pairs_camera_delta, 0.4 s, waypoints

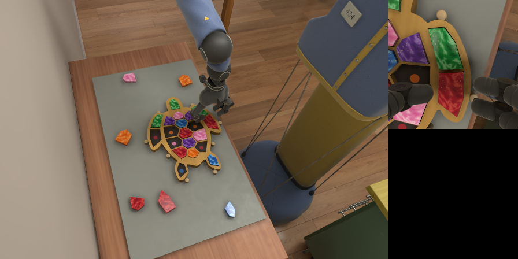R 61 -56 1102, -6 51 86, 87 -39 29, 47, tips 0 -36 160, 15 33 161, -15 34 161. Camera 1813, 8 -53 -84

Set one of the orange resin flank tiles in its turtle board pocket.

position x=-63 y=-116 z=+65 rotation rx=-0.6 ry=+1.5 rz=+1.9 grip=+3 thumb thumb_x=+0 thumb_y=-1 thumb_z=+0 index index_x=+0 index_y=+2 index_z=+0 middle middle_x=+0 middle_y=+2 middle_z=+0
